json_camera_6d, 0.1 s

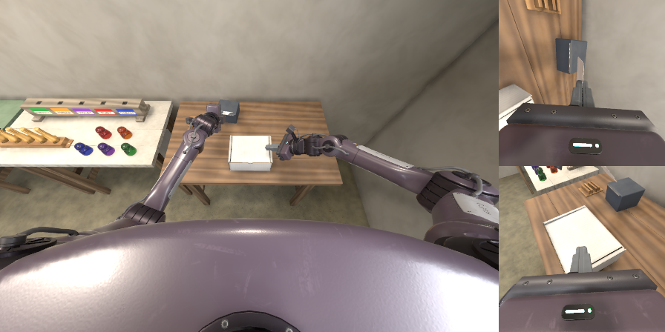R 87 -84 757, -74 -5 67, 44 -80 42, 0. L -136 -248 780, 13 -50 86, 8 -86 -51, 0. Base. Head 0 62. Camera 770, 0 -47 -89
{"right": {"position": [0.087, -0.084, 0.757], "rotation": [-0.517, -0.604, -0.606, 0.436, -0.795, 0.422], "gripper": 0.000}, "left": {"position": [-0.136, -0.248, 0.780], "rotation": [-0.988, -0.136, 0.068, 0.083, -0.857, -0.508], "gripper": 0.000}, "base": [0.000, 0.000, 0.000], "head": [0.002, 1.082]}

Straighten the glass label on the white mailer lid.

{"right": {"position": [0.087, -0.115, 0.771], "rotation": [-0.517, -0.603, -0.608, 0.435, -0.796, 0.420], "gripper": 0.000}, "left": {"position": [-0.110, -0.222, 0.768], "rotation": [-0.992, -0.114, 0.056, 0.070, -0.860, -0.506], "gripper": 0.000}, "base": [0.000, 0.000, 0.000], "head": [0.003, 1.082]}
